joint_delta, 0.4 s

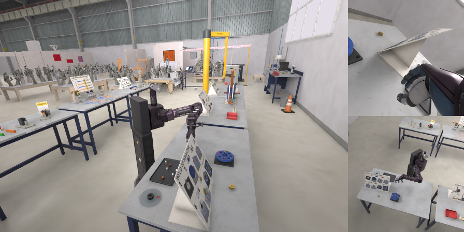R joints 104 28 79 118 -95 -52 -12, 58 -577 112, 1 -1 -100, -73 -68 0, 21, tips 12 22 105, 20 56 106, 5 56 106, -8 34 55, -18 33 50. Torso joints 562. Base. Camera -630 -1393 743, 51 78 -35, 83 -56 -4

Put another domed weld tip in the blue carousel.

R525557471633564519374501t500500500i500501500m500500500r500500499l500500500 B500500500
